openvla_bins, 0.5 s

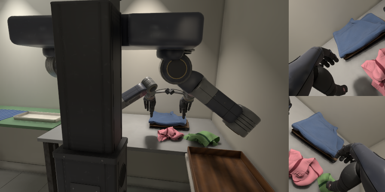R 237 110 997, -1 95 32, 8 -32 94, 64, tips 15 7 125, 21 86 125, 4 86 125, -13 87 122, -28 89 109. L 47 104 1013, -1 95 31, -9 31 -95, 64, tips 15 -7 125, 21 -86 125, 4 -86 125, -13 -86 121, -28 -89 109. Base. Camera 1259, 2 -98 -21

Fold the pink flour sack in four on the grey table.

128 127 126 128 128 128 170 128 128 128 128 128 128 128 128 128 128 128 128 128 128 128 128 128 126 129 128 128 171 128 128 128 128 128 128 128 128 128 128 128 128 128 128 128 127 128 128
